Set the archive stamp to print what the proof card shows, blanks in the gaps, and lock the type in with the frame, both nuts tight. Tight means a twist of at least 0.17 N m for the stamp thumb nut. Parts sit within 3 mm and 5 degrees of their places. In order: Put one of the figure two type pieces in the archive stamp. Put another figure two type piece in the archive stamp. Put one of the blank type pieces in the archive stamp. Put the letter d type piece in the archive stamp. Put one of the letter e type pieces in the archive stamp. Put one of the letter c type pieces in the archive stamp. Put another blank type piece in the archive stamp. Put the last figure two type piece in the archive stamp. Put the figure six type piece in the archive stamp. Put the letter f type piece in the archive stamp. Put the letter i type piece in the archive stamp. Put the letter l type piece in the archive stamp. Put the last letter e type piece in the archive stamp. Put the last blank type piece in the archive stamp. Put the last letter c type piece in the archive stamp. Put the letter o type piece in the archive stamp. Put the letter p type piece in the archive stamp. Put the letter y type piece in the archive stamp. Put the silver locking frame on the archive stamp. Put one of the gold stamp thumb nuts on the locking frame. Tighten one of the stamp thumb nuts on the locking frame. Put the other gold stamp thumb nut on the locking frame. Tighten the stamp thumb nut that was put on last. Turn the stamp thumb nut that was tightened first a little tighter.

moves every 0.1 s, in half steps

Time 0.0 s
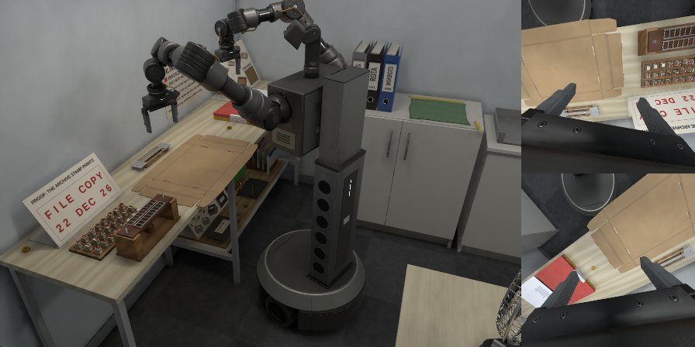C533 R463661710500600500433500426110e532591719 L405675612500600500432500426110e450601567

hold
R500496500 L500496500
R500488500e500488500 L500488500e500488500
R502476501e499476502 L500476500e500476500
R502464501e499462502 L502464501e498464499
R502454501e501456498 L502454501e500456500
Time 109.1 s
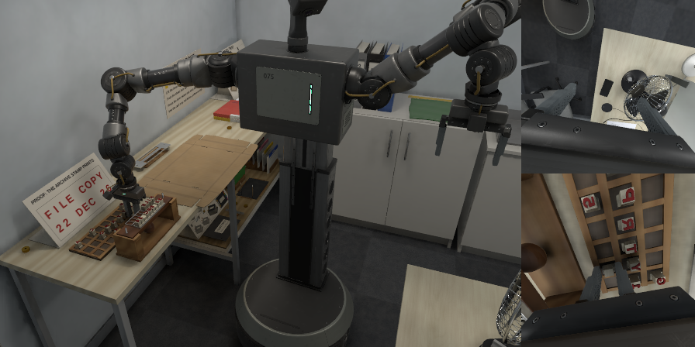C533 R379745563500600500407500537025e374632607 L618627459500600500591500459110e646553515

R502500501
R502500501500500500483
hold
R500500500
hold
hold
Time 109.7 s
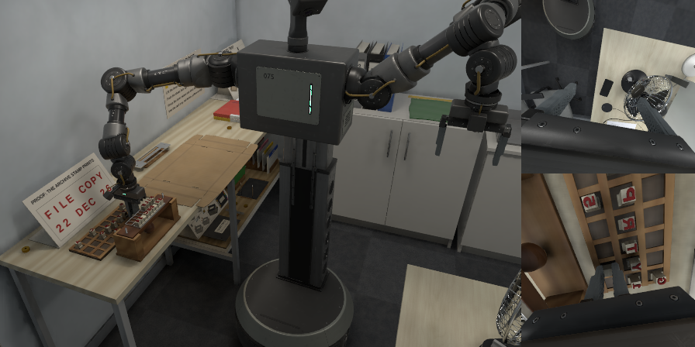C533 R379745563500600500407500537015e374632607 L618627459500600500591500459110e646553515

hold
R500490500
R500470500
R500444500
R501420498
R504406493
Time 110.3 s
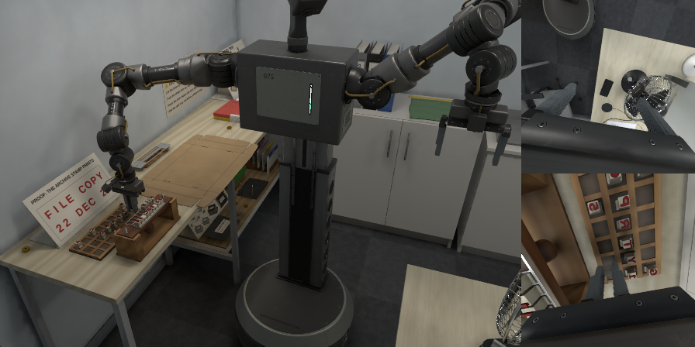C533 R379735563500600499407500537015e374628612 L618627459500600500591500459110e646553515

R509400486
R517404474e497462497
R528412459
R540434442
R550462424
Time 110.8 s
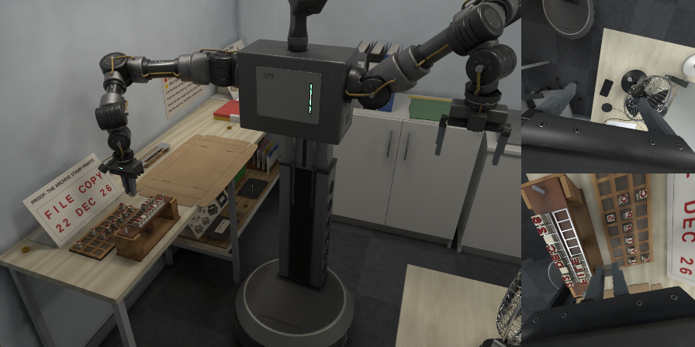C533 R384713555500600499407500537015e373620610 L618627459500600500591500459110e646553515

R553496423
R545524433
R532538456
R515540480
R505530497
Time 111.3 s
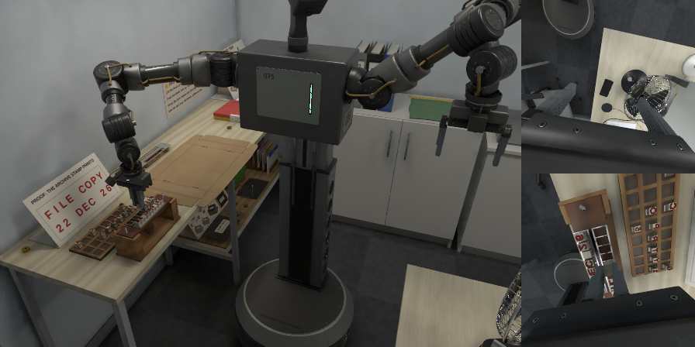C533 R393717541500600500407500537015e374622592 L618627459500600500591500459110e646553515

R501516504
hold
R500500500
hold
hold
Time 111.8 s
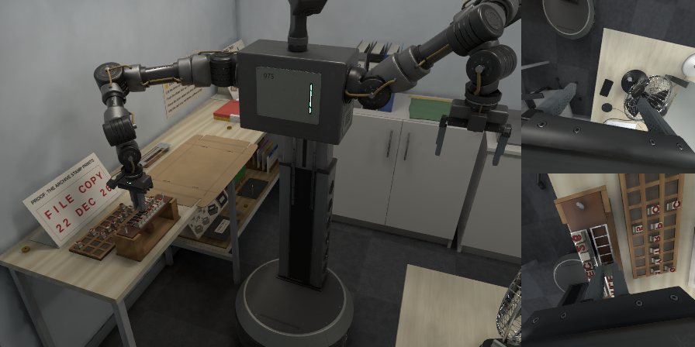C533 R394720542500600500407500537015e374623592 L618627459500600500591500459110e646553515

hold
R499504502
R501510503
R502512501
R500510500
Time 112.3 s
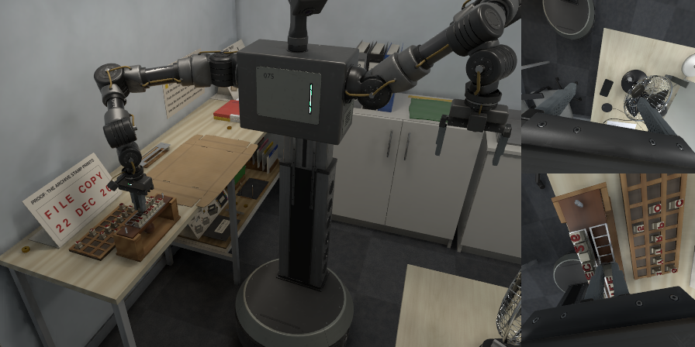C533 R394721542500600500407500537015e374624592 L618627459500600500591500459110e646553515

R500510500
R500510500
R500510500
hold
hold
hold
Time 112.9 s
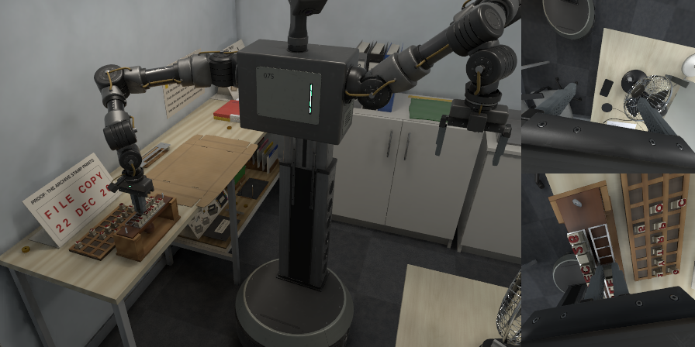C533 R394723542500600500407500537015e374625592 L618627459500600500591500459110e646553515

R500500500500500500514
R500500500500500500507
hold
hold
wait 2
R500490500
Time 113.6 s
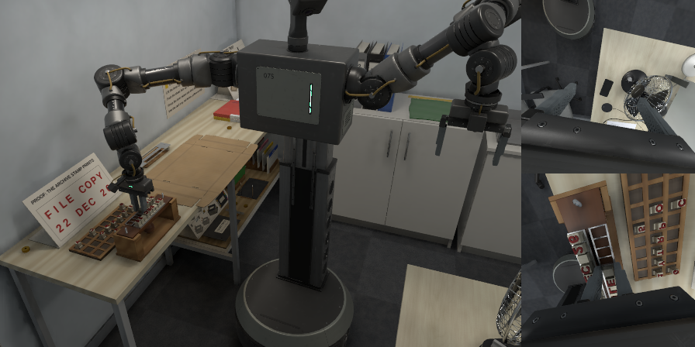C533 R394723542500600500407500537022e374625592 L618627459500600500591500459110e646553515

R500470500
R479456499500500500503
R446456497
R415474497
R395498493e498488506
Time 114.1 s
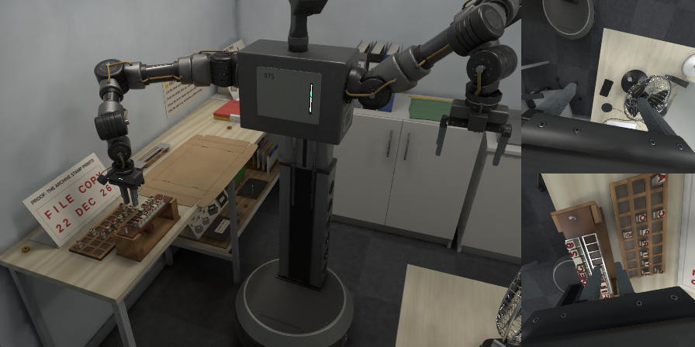C533 R385715541500600500407500537025e373621596 L618627459500600500591500459110e646553515

R389520493
R389534491
R394546494
R396552495
R407560494
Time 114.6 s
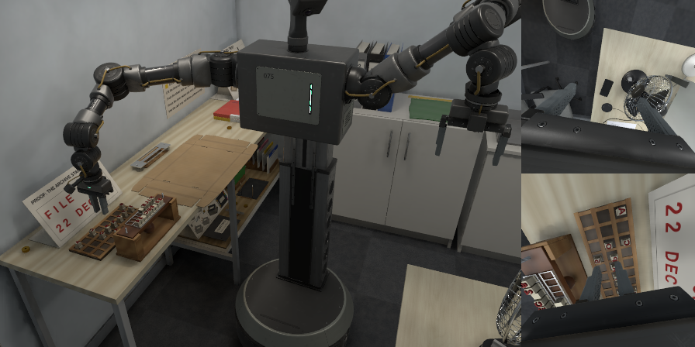C533 R358723540501600500407501537025e374624590 L618627459500600500591500459110e646553515

R424570494
R451570496
R475558498
R494538500
hold
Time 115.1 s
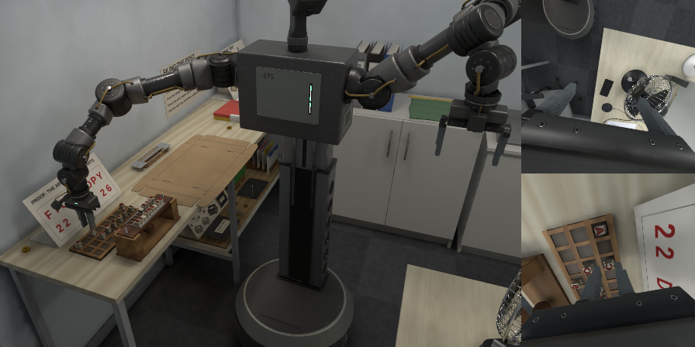C533 R346738539500600500407500537025e377634581 L618627459500600500591500459110e646553515

hold
hold
hold
R499516502
R501528503
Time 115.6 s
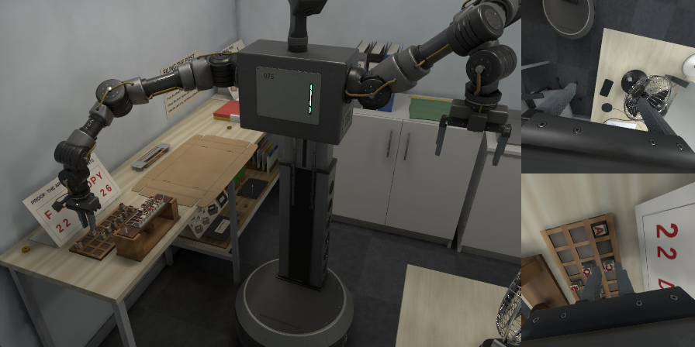C533 R347739539500600500407500537025e377634581 L618627459500600500591500459110e646553515

R503534503
R502526501
R500518500
R500508500
hold
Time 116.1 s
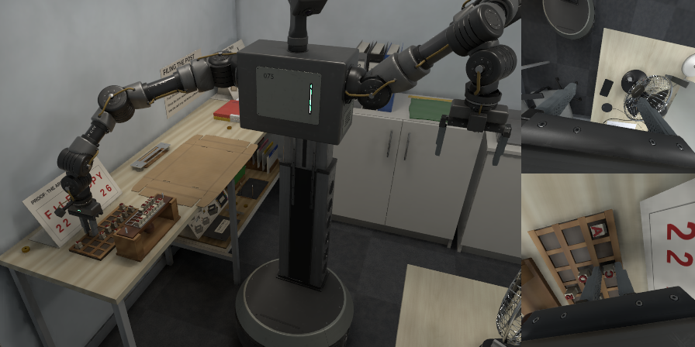C533 R347745540500600500407500537025e379638579 L618627459500600500591500459110e646553515

hold
hold
R500500500500500500483
hold
hold
hold
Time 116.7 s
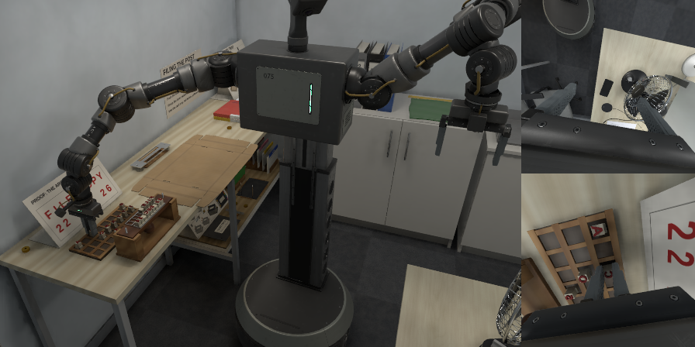C533 R347745540500600500407500537015e379639579 L618627459500600500591500459110e646553515

hold
hold
R500486500
R500464500
R506434500
R522408499
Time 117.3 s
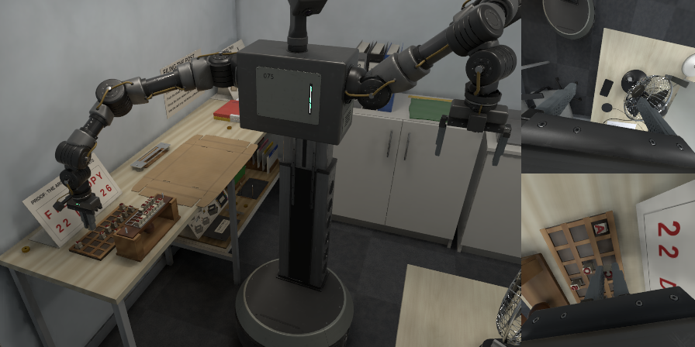C533 R348736539500600500407500537015e377634582 L618627459500600500591500459110e646553515

R547402499
R575412497
R594424497e489456539
R601432495e494458525
R607442495e496468513
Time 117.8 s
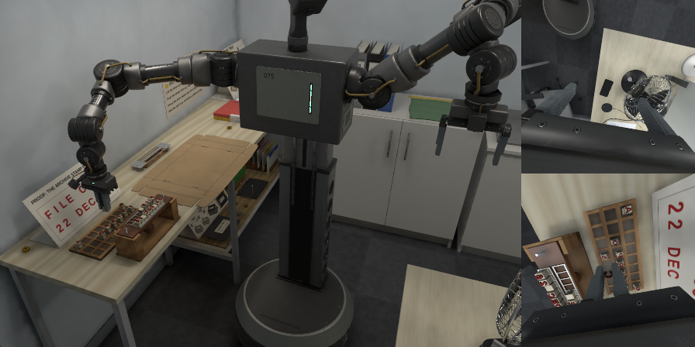C533 R368716538499600499407500537015e374621593 L618627459500600500591500459110e646553515

R614456494
R613482497
R606510497
R580534499
R542544499
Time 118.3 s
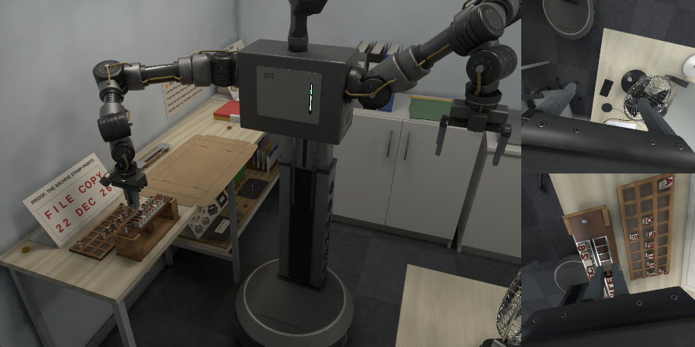C533 R391716538499600500407500537015e374621590 L618627459500600500591500459110e646553515

R512538502
hold
hold
R502500501
hold
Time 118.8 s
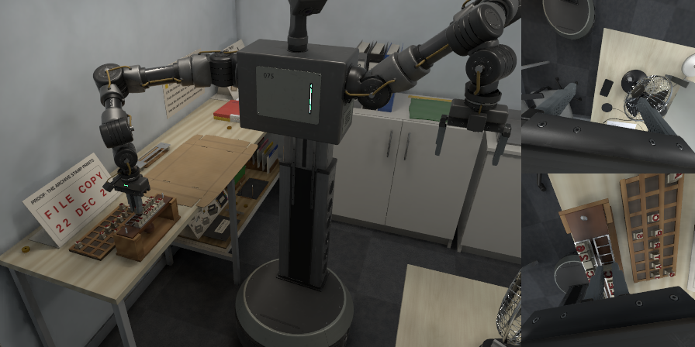C533 R392719538500600500407500537015e374623589 L618627459500600500591500459110e646553515

hold
hold
R499504502
R499510502
R499512502
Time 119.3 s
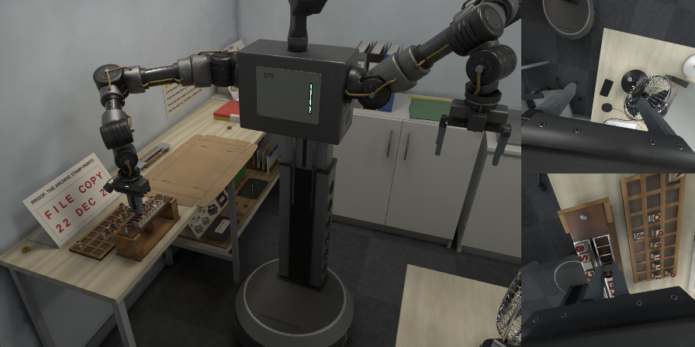C533 R392721538500600500407500537015e374624589 L618627459500600500591500459110e646553515

R500512500
R500510500
R500510500
R500506500
hold
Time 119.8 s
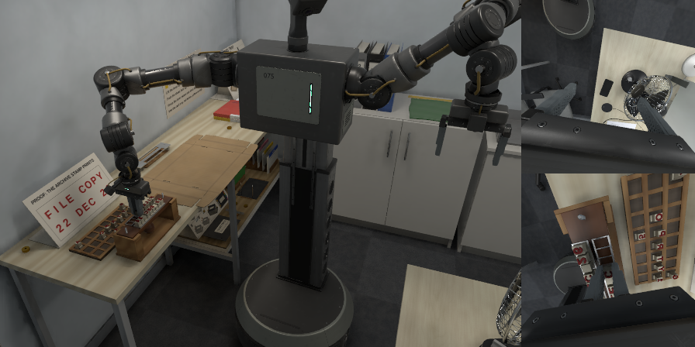C533 R392723538500600500407500537015e375625589 L618627459500600500591500459110e646553515

hold
R500502500500498500515
R500502500500498500507
R500502500500500500500
hold
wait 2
